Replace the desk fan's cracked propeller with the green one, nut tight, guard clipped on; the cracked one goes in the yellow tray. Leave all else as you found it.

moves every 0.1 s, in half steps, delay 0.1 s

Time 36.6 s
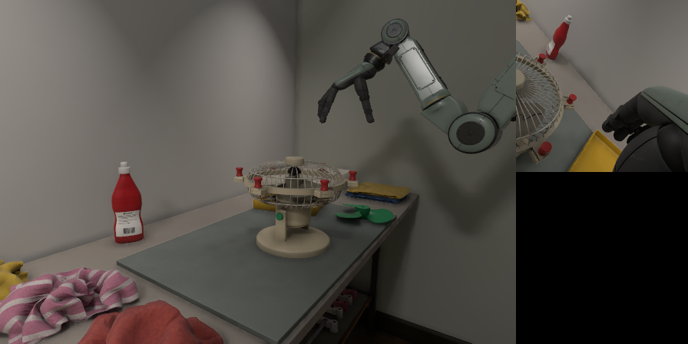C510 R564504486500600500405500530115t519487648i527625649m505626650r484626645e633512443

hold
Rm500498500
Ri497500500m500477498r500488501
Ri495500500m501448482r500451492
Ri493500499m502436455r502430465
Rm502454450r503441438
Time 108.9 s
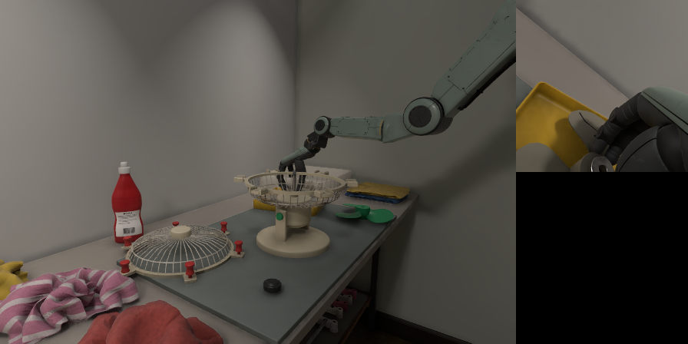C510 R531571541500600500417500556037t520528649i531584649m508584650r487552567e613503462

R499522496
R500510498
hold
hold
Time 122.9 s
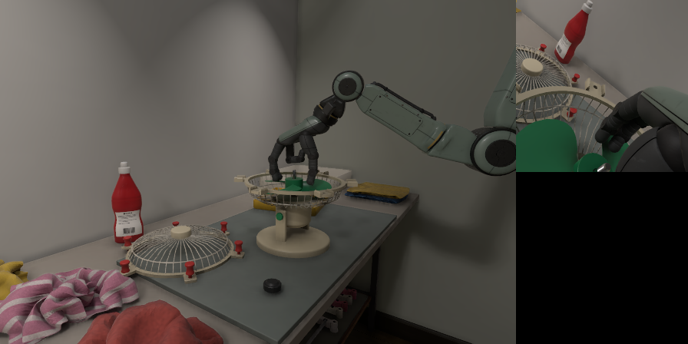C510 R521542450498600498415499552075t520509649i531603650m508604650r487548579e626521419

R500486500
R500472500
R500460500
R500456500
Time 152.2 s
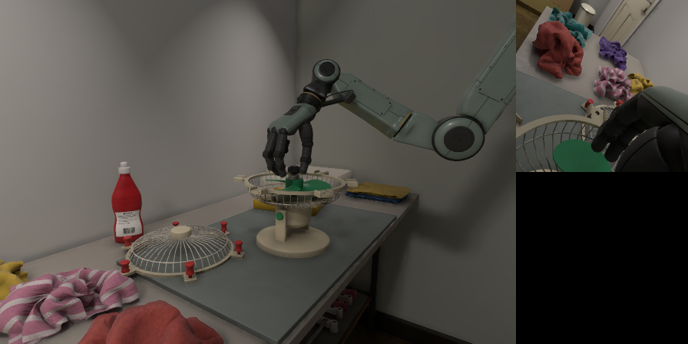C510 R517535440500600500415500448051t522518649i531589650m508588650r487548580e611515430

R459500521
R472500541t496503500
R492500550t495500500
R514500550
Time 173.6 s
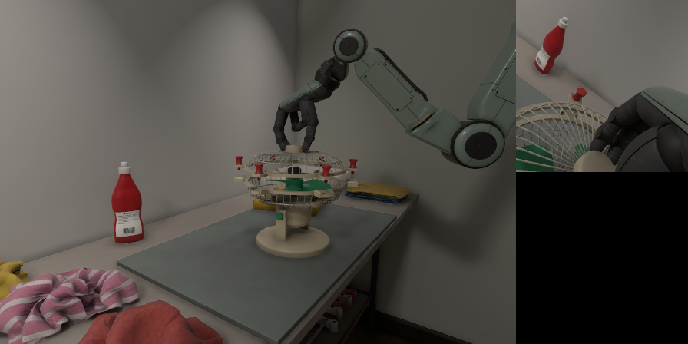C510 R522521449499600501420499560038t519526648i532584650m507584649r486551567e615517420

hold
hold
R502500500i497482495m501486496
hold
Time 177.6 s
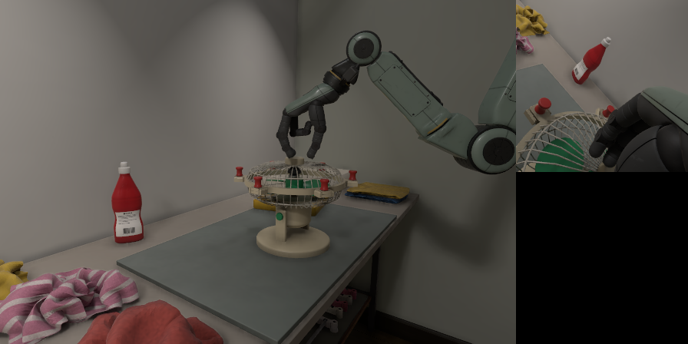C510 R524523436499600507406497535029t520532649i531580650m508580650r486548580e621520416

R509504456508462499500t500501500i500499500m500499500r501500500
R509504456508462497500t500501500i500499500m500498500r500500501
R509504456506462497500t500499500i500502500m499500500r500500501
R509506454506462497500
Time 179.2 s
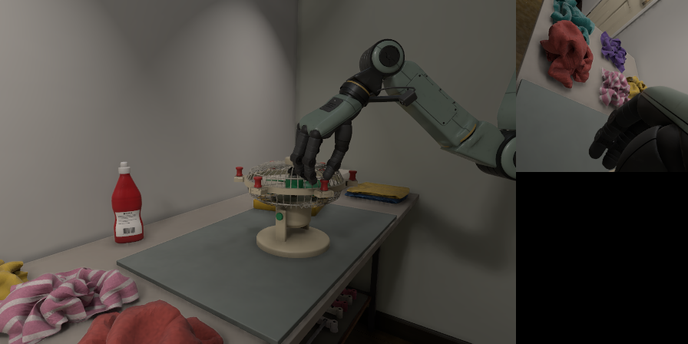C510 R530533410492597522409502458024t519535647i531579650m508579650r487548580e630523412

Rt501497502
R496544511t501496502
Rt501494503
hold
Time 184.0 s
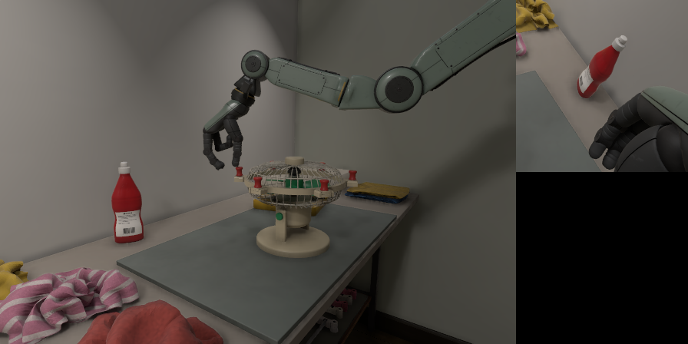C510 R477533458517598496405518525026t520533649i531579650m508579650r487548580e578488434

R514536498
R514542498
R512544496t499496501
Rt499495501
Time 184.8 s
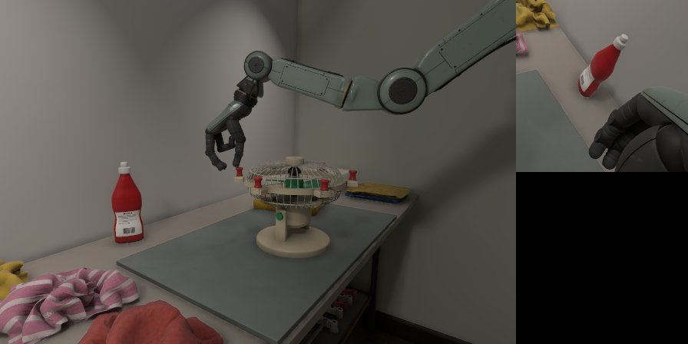C510 R478534458517598496405517525022t520538647i531579650m508579650r487548580e578489434

R496512503t499490503
R497494505
R501478508500502502500t499492502
R514472526499506504500t500499500
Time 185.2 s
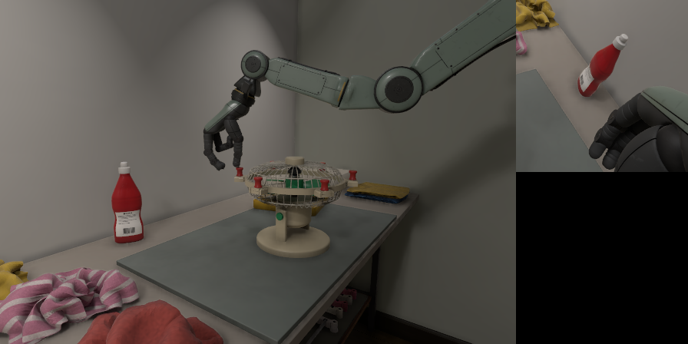C510 R477533458518598496405519525029t519530650i531579650m508579650r487548580e577488434

R528482548497512505500t500505499
R541494568495518505500
R549496579492522503500t500504499
R557500580492524503500
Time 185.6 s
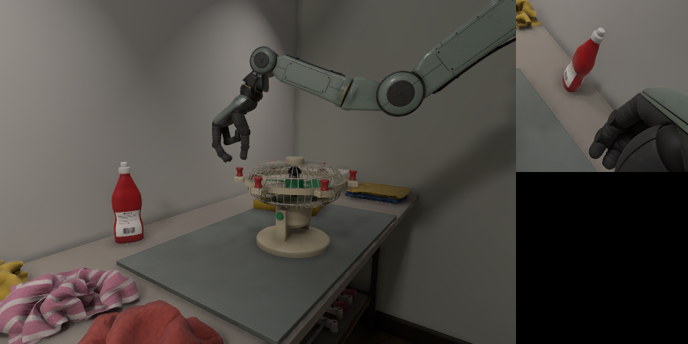C510 R483529468514599492407516533028t519531649i531579650m508579650r487548580e581491438

R565500575493524505500
R569502566493522505500
R565504554494518503500
R547514539496512501500
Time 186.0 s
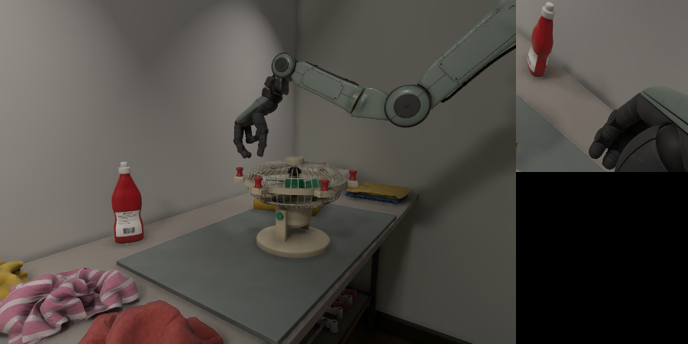C510 R496529484508598484414515548026t519533649i531579650m508579650r487548580e591497445

R528522524498508500500
R514526510
R504524501
R503522495
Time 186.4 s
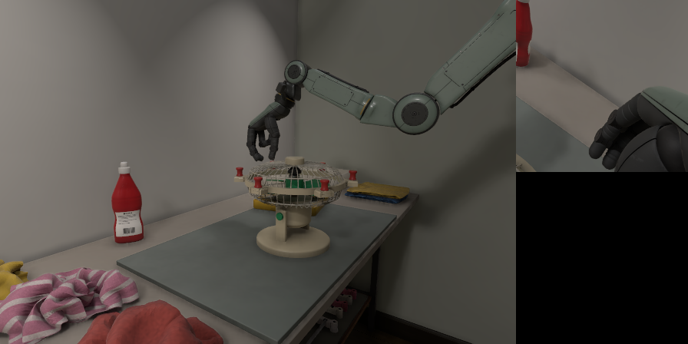C510 R504533490506598482417515553026t519533649i531579650m508579650r487548580e597501446

R505528491
R506536489t501500500
R506542489t501498501
R504544489
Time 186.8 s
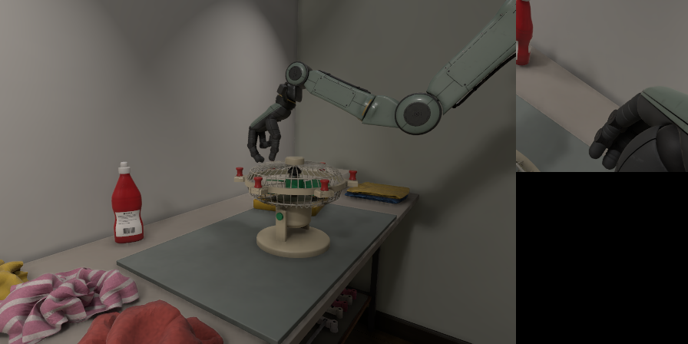C510 R504533489506598482417515553024t519536648i531579650m508579650r487548580e597502446

Rt501496502
Rt502494502
hold
R503542493t502493502
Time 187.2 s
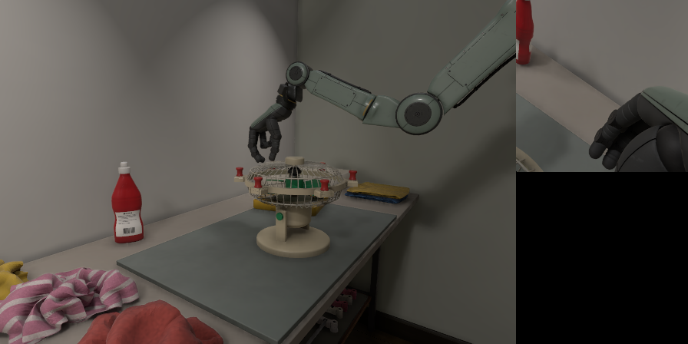C510 R504534489506598482417515553022t518537647i531579650m508579650r487548580e597502446

R500528498t503492503
R496514501
R496494503500502500500t502492503
R506478501500504502500t502493502
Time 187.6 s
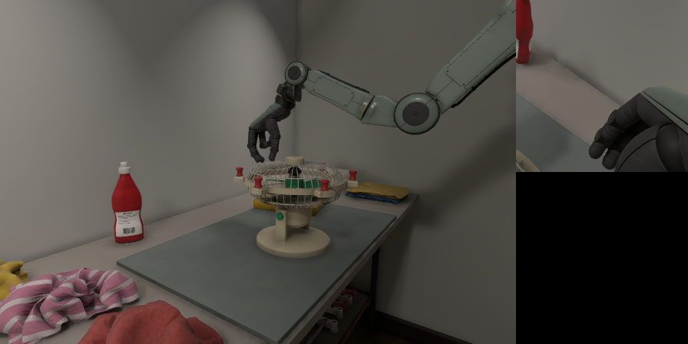C510 R504533490507598482417516553025t520534649i531579650m508579650r487548580e597501446

R529472502503508506500t500498500
R557482503501510506500t499503498
R579492502499516508500t498505498
R591496500500522510500
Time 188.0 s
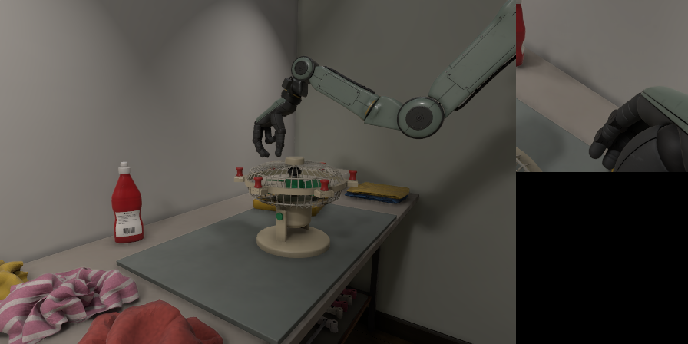C510 R510529490504598482419514558030t521530650i531579650m508579650r487548580e601505445

R598500492500526510500
R596500483497526509500
R591502475497522509500
R581506473499518506500
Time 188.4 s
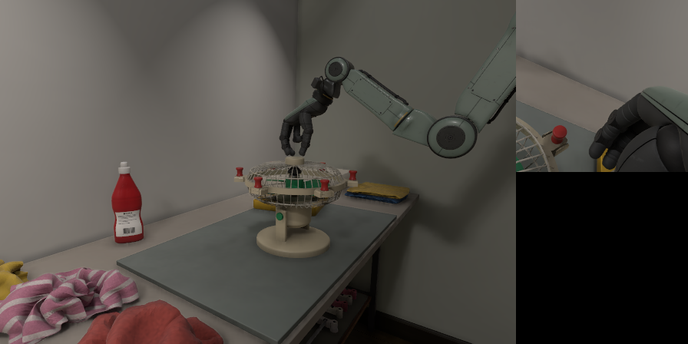C510 R530528489492598482431507572026t519533649i531579650m508579650r487548580e618516437

R559514478499512504500
R534522486498508502500
R513526494
R504526497
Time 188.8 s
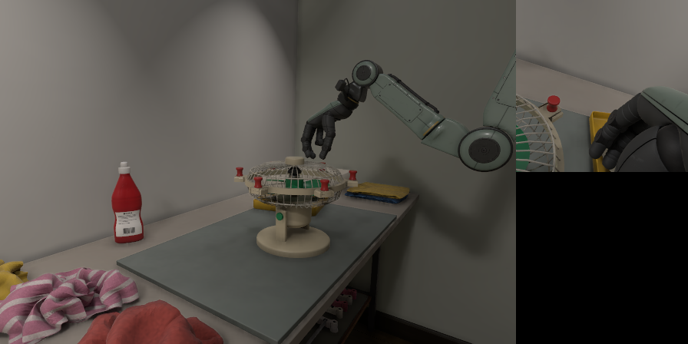C510 R543531484485597483438504578026t519533649i531579650m508579650r487548580e631521429

R499522496
R499530492
R494536491t500499501
R494542491
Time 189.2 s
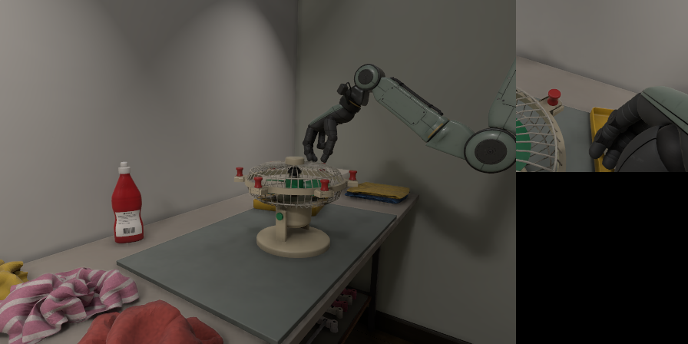C510 R544533483485597482438505579024t519535648i531579650m508579650r487548580e632522428

R495544493
Rt501496502
hold
Rt501494503
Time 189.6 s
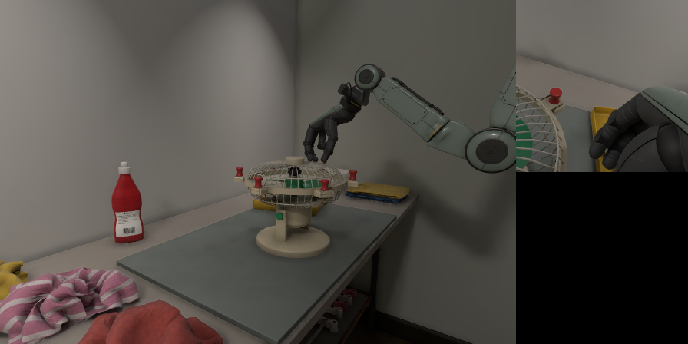C510 R544533483485597482438505579022t519537647i531579650m508579650r487548580e632522428

R493540495t501493503
R494526499
R494510503t501492502
R500492498504502501500t501492502
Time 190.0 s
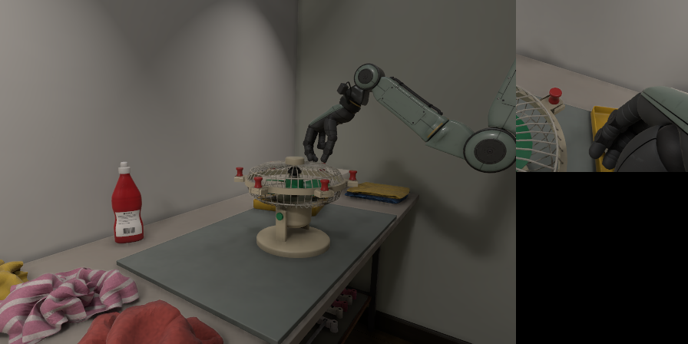C510 R544533483486597481438506578023t519536648i531579650m508579650r487548580e632522428

R508476487505506503500
R526472461507512505500t500499500
R543482439509516509500t499503499
R548494419510522511500t499504498
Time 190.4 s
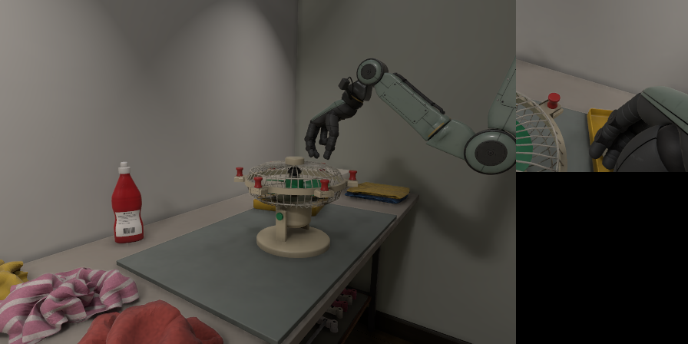C510 R546529480483597485442503581030t520529650i531579650m508579650r487548580e634523426

R545498412510526511500
R535500417510524511500
R523500428507520509500
R518502432507518507500
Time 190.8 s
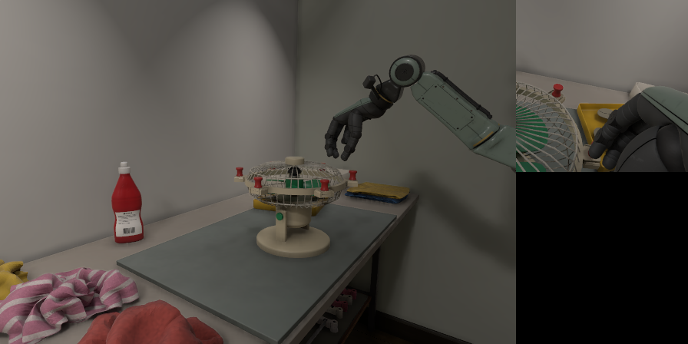C510 R555528463473596497458491590026t519533648i531579650m508579650r487548580e652525412

R514508437505516507500
R511514444503512506500
R506520465502506502500
R502526488
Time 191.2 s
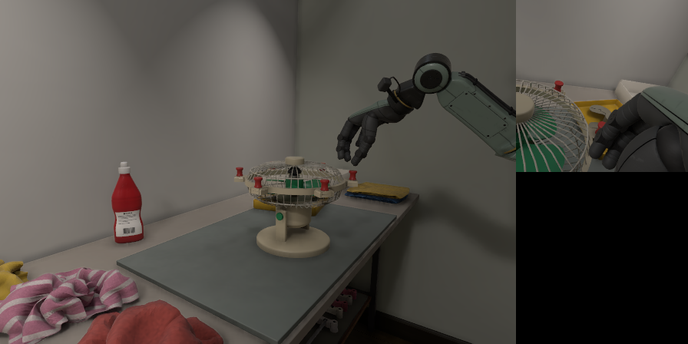C510 R559529449468595505470485594026t519533648i531579650m508579650r487548580e663525411

R498528498
R496528501
R494534503t500500501
R490542504
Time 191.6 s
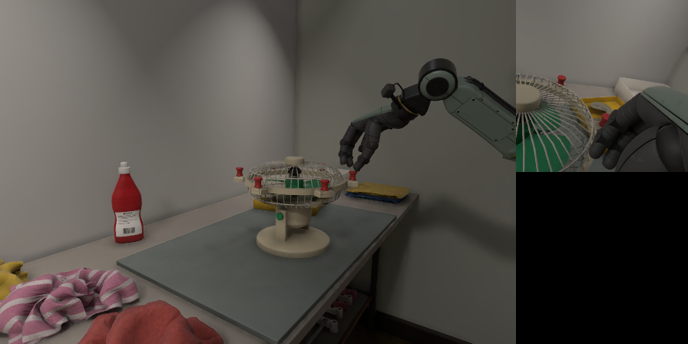C510 R559532447467594505471484594025t520535647i531579650m508579650r487548580e666524411

R490544504t499497502
R489542506
R487542508t499494503
Rt498493503
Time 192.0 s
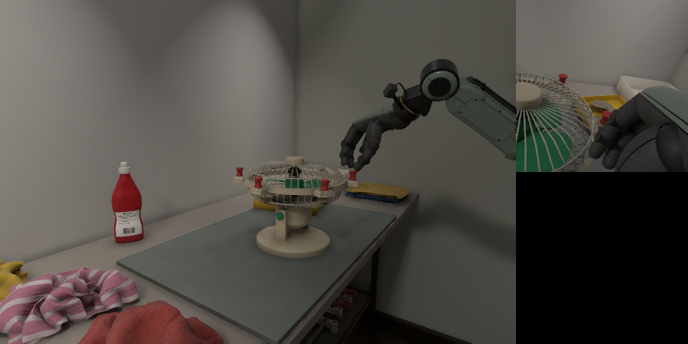C510 R560532447467594504470486594022t520538647i531579650m508579650r487548580e666524411

R489540508t499492503
R491526507t498491503
R493506507t498491503
R493488505t497491502
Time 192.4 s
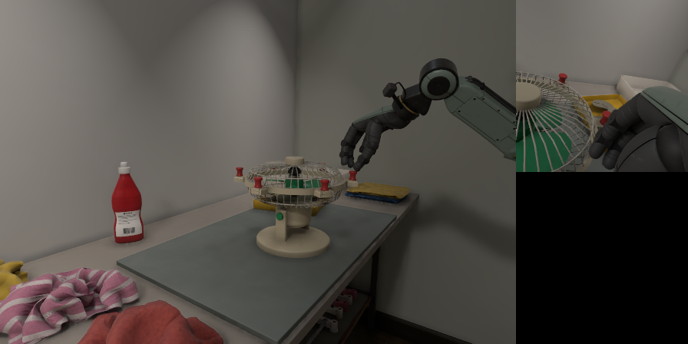C510 R560532447468595504470486594023t521537648i531579650m508579650r487548580e665525411

R496472501t498492501
R502472498t499499500
Rt501504499
hold
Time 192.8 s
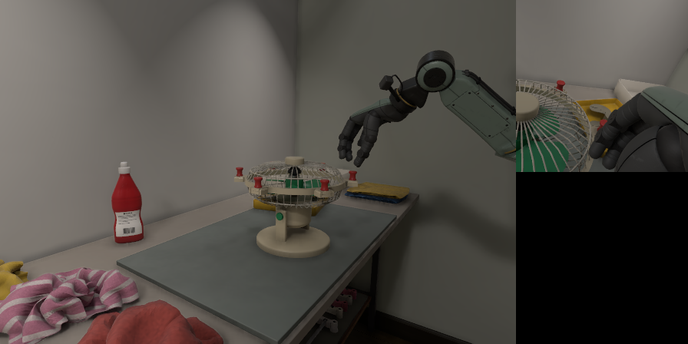C510 R559527448468595505470485594031t518528650i531579650m508579650r487548580e662525411

Rt501504498
Rt500502499
hold
R500494500500498500500t500497500i500503500m500504500
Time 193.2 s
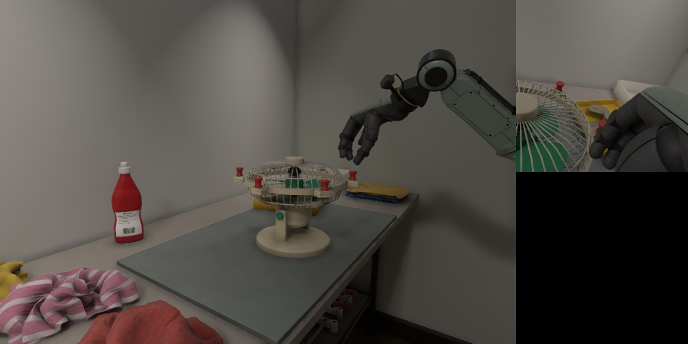C510 R559527448468595506470485594026t519534649i531579650m508579650r487548580e662525411

R498480502502494498500t500493500i500507500m500507500
R497472507505484493500t500490500i500510500m500510500
R495474509506472489500t500489500i500511500m500510500
R494478511508466487500t500490500i500510500m500510500
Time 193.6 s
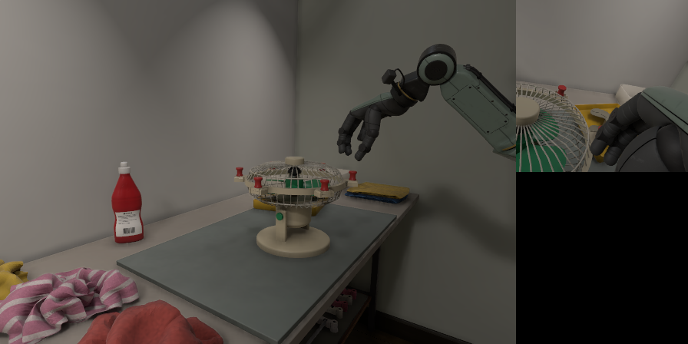C510 R559524448470595505464484592039t519527649i531585650m508585650r487548580e660525411

R494480513510464486500
R492482513510464484500
R492486513510464484500
R490486516510464486500
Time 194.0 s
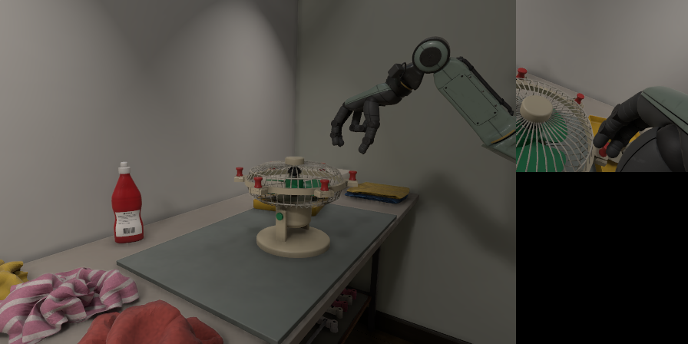C510 R558519451480598505439484578058t519518649i531595650m509595650r487548580e654525412

R491484518510466486500
R494486515506474489500
R497494509503486495500
hold
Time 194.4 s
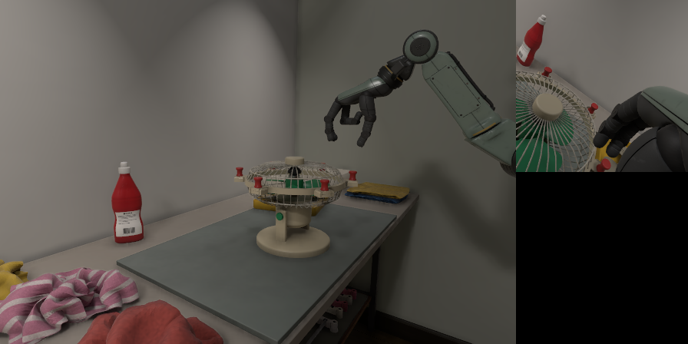C510 R556516454488599508421486559058t519518649i531595650m509595650r487548580e646525415

hold
hold
hold
hold
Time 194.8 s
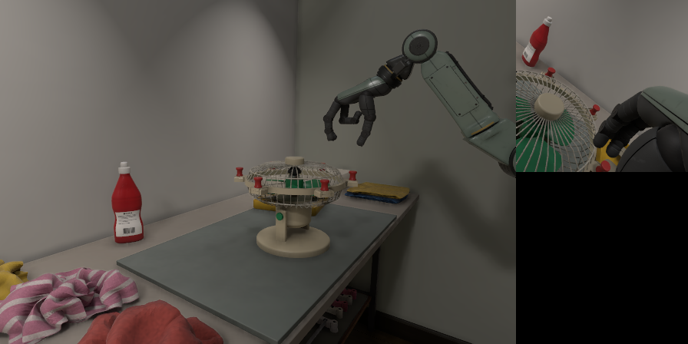C510 R556516454488599508419486558058t519518649i531595650m509595650r487548580e646525415

hold
hold
hold
hold
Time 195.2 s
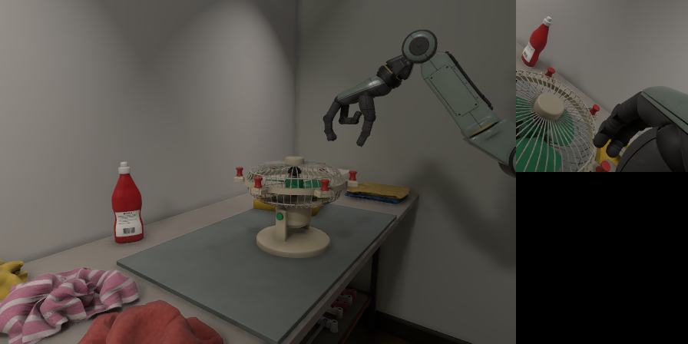C510 R556516455488599508420486558058t519518649i531595650m509595650r487548580e646525415

hold
hold
hold
hold
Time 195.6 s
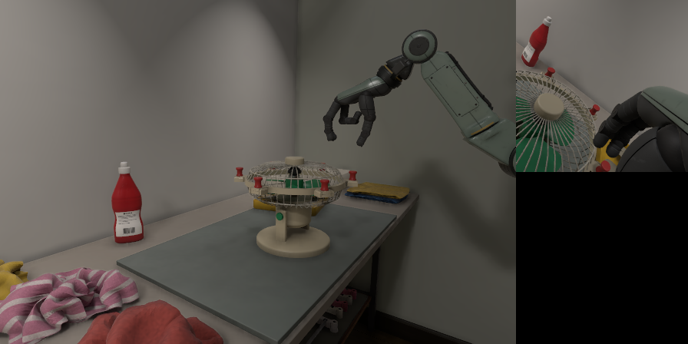C510 R556516455488599508420486558058t519518649i531595650m509595650r487548580e646525415

done
